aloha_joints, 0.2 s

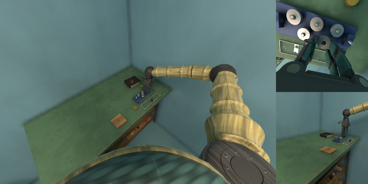R joints 80 55 78 89 84 69 13, 777 -401 70, 1 0 -100, 38 -92 0, 33. Torso joints 846. Base. Camera 125 -31 844, 63 -26 -73, -37 -93 0
[1.390, 0.964, 1.355, 1.551, 1.462, 1.200, 0.228, 0.30, 0.846, 0.000, 0.000, 0.000]

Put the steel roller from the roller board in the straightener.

[1.385, 0.963, 1.351, 1.548, 1.459, 1.193, 0.228, 0.18, 0.846, 0.000, 0.000, 0.000]
